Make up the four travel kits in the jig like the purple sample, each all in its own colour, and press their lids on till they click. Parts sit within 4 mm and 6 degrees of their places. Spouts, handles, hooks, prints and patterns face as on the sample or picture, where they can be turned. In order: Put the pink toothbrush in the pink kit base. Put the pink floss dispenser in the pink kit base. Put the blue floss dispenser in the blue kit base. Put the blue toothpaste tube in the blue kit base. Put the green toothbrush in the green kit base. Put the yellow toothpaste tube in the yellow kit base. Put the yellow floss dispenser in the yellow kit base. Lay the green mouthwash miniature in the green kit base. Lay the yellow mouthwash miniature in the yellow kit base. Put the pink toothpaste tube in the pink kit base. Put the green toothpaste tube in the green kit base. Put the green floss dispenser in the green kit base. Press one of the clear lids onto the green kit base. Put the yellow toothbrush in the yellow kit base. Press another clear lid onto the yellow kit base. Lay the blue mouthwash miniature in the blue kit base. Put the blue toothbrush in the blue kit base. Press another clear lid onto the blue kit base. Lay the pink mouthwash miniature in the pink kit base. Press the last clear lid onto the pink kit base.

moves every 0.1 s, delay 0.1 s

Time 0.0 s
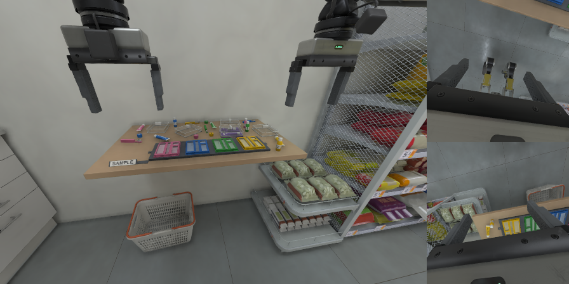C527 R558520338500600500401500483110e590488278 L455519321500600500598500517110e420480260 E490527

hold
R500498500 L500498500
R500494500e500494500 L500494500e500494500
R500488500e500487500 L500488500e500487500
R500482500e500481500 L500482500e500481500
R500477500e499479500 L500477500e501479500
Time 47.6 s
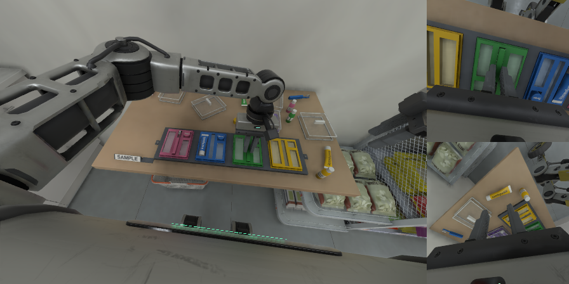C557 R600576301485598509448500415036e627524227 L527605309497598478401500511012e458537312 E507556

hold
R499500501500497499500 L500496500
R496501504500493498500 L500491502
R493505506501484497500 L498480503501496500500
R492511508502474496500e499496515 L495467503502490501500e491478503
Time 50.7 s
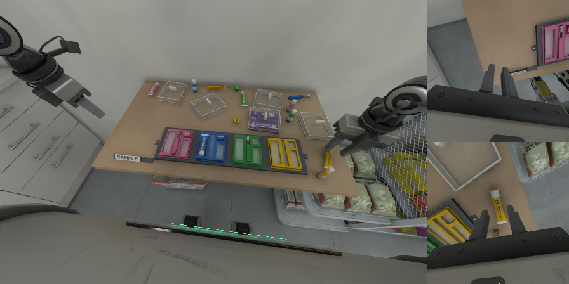C557 R595600306500600500593500464036e625522245 L413576324509598515585500448014e370526255 E507556

R500510500
R500515500
R500516500e499507505
R500513500e499508504
R500509500e499504503
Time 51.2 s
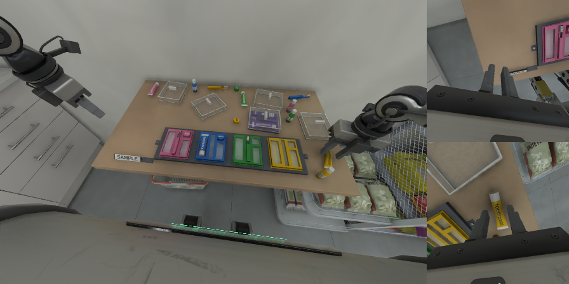C557 R595607306500600500593500464036e625524247 L413576324509598515585500447014e369526255 E507556

R501505500e500502501
Re500502501
hold
hold
R499500500500500500482
hold
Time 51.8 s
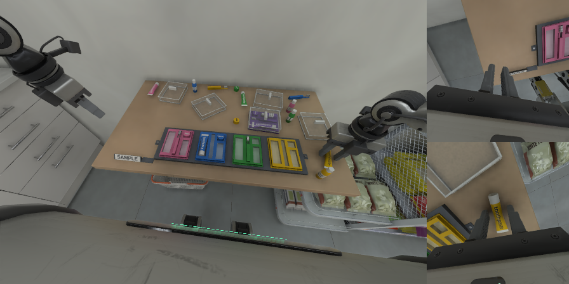C557 R595608306500600500593500464036e625525247 L413576324509598515585500447014e370526255 E507556

R500500500
hold
hold
hold
R500494500500499500500
R499488500500496500500
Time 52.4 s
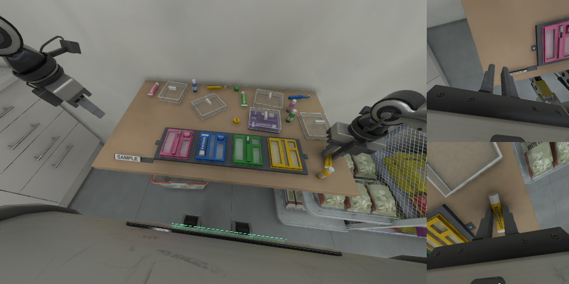C557 R595607306500600500593500464020e625525246 L413576324509598515585500447014e369526255 E507556

R496484501500485500500
R492483501499474500500
R486485500499465500500
R481488500500459500500
R479491501500457500500
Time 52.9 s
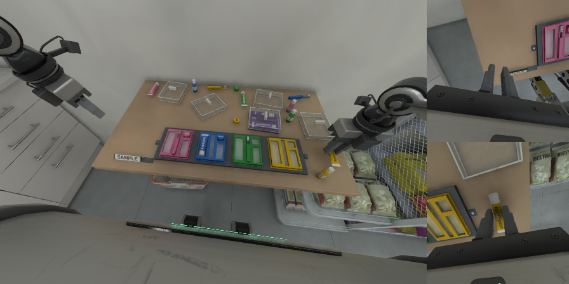C557 R589600306500600500599500514020e625523247 L413576324509598515585500447014e370526255 E507556

R480494501500457500500e495494513
R480496500500456500500
R481497501500456501500
R481498501500456501500
R482500500500457500500
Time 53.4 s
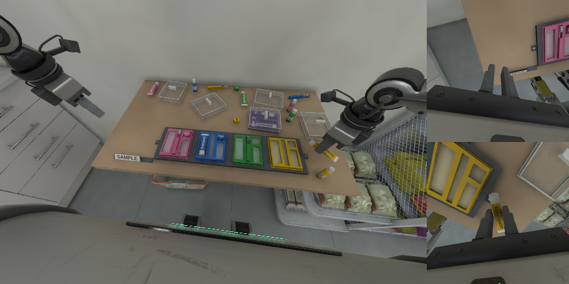C557 R580597307500600500565500576020e623521253 L413575324509598515585500447014e370526255 E507556

R482500500500457500500
R481499500500456500500e493495515
R482500501500456500500e493494514
R482500501500457500500
R481500500499457501500
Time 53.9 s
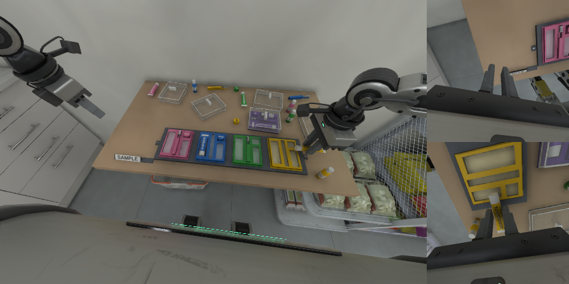C557 R569597307500600500483500598020e619519260 L413575324509599515585500447014e370526255 E507556

R480499500500456501500
R480500501500456500500
R479500501500456500500e491496516
R478501501500457500500e488495518
R478502500500458500500e487497518
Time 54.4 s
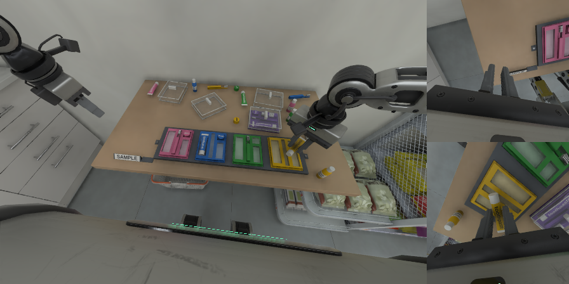C557 R558597307500600500417500555020e614518269 L413576324509598515585500447014e370526255 E507556

R479505500500462500500e489500516
R482507501500468501500
R489511501500480501500
R496512500500491500500
R499508499
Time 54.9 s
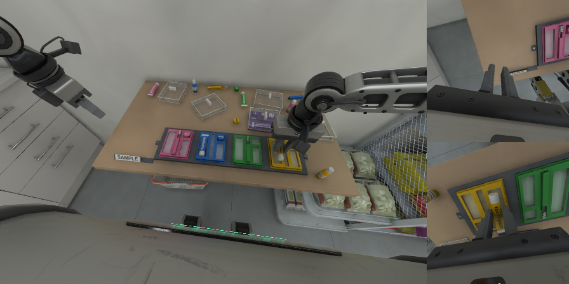C557 R550602307500600500401500511020e609520275 L413576324509598515585500447014e370526255 E507556

hold
hold
hold
R500501501
R500502501
R500503500
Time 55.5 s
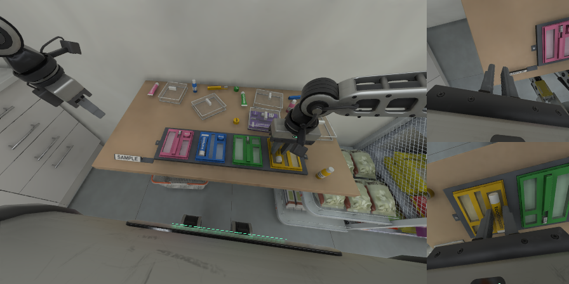C557 R550603307500600500401500511020e609521276 L413576324509598515585500447014e370526255 E507556

R500504500
R500505500
R500505500
R500503500
hold
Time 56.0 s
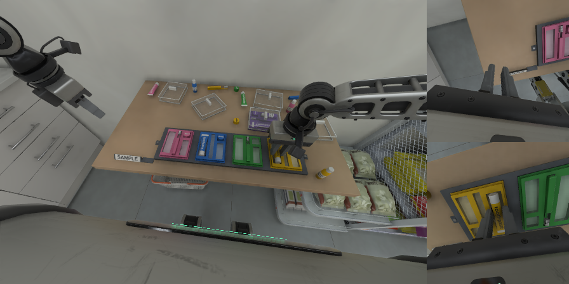C557 R550605307500600500401500511020e609522276 L413576324509598515585500447014e370526255 E507556

hold
R500500500500500500506
hold
R500499500
R500493500
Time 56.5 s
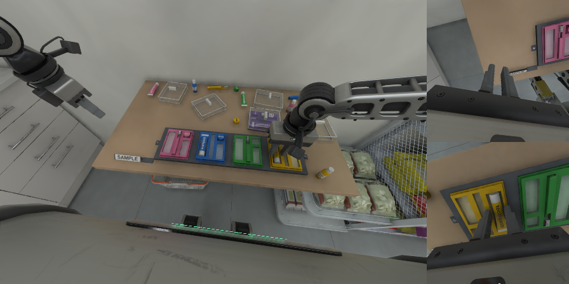C557 R550605307500600500401500511026e609522276 L413576324509598515585500447014e370526255 E507556

R498486502
R490481512500499500500
R481481525500498500511
R470488538500497500500
R463496547500496500500
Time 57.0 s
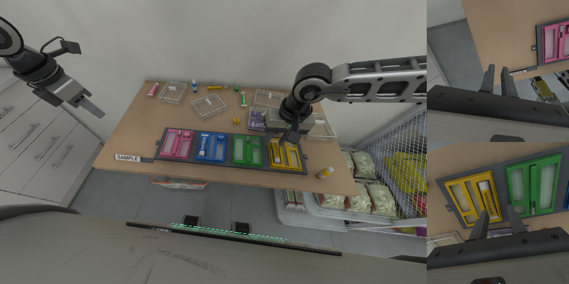C557 R541597320500600500400500507037e602519283 L413576324509598515585500447014e369526255 E507556

R460500550500495500500e452504535
R461500550500495500500e449505531
R464501546500496500500
R469503540501496500500
R479507527
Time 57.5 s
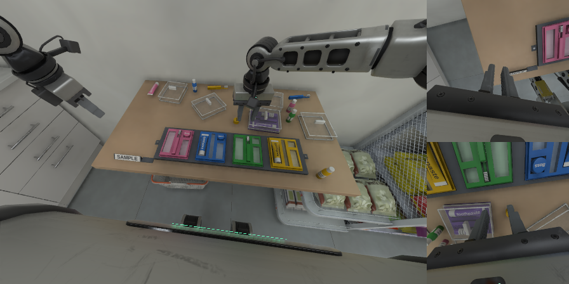C557 R523597342500600499400500500037e577522298 L413576324509598515585500447014e370526255 E507556

R489509515
R496507507
hold
hold
hold
hold
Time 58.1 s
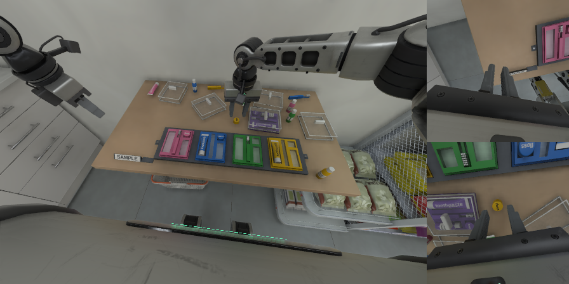C557 R520600346500600500400500499037e572525299 L413576324509598515585500447014e370526255 E507556

R501506500500499500500
R501513500
R500517500500499500500
R500516500
R500511500
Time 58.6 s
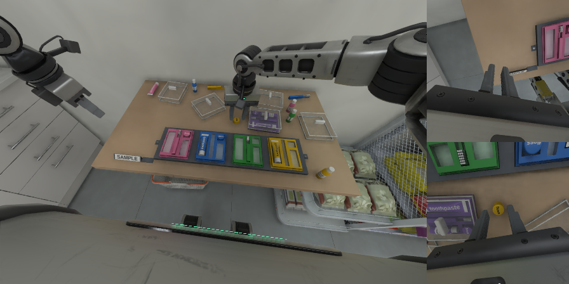C557 R520606346500600500400500498037e571528299 L413576324509598515585500447014e370526255 E507556

R500507500
hold
R500501500
R500500500500500500484
hold
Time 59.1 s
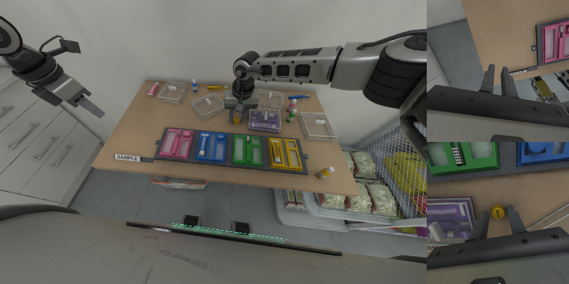C557 R520607346500600500400500498023e571529299 L413576324509598515585500447014e370526255 E507556

hold
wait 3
R500494500
R501487499500503500500
R508477495500512500500
R517471489500522500500
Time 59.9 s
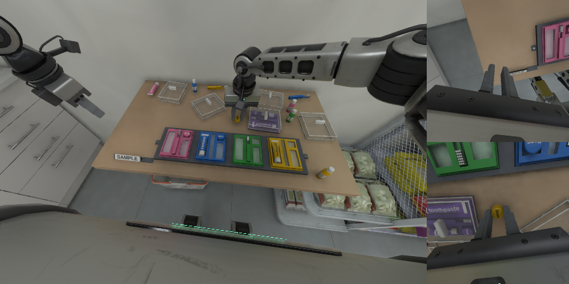C557 R522602345500600500400500505023e573526299 L413576324509598515585500447014e370526255 E507556

R529473482500533500500
R538480476500540500500e540479482
R541489473499543500500e541482478
R540494473499544500500
R540498474500544500500
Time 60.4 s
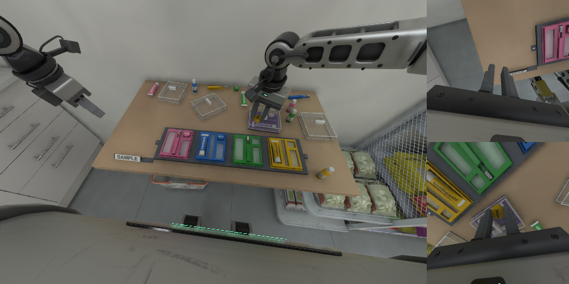C557 R540593333500600500428500569023e593517289 L413576324509598515585500447014e370526255 E507556

R541500475500544500500
R542502473499544500500
R542504473499543500500
R537512475500537500500
R529519481500528500500e518506478
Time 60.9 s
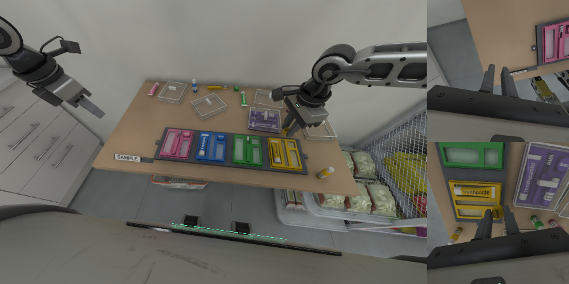C557 R562595319500600500496500600023e612517272 L413576324509598515585500447014e369526255 E507556

R516520489499516499500
R506515497500506499500
R501509500
R500503500500500500500
hold
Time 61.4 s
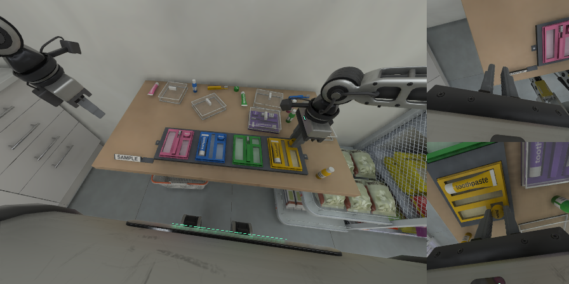C557 R566602316500600500511500599023e614519270 L413576324509598515585500447014e369526255 E507556

hold
R499501500
R499503500
R500505500
R500505500
R500506500
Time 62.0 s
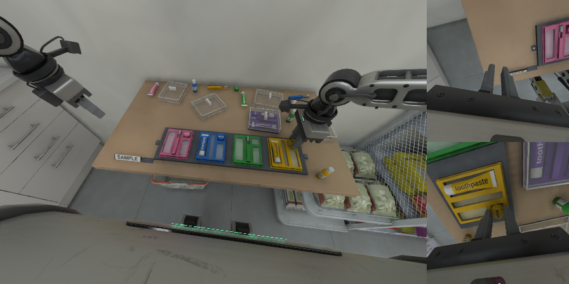C557 R566604316500600500511500599023e613520270 L413576324509598515585500447014e369526255 E507556

R500506500
hold
hold
hold
R500500500500500500505
hold
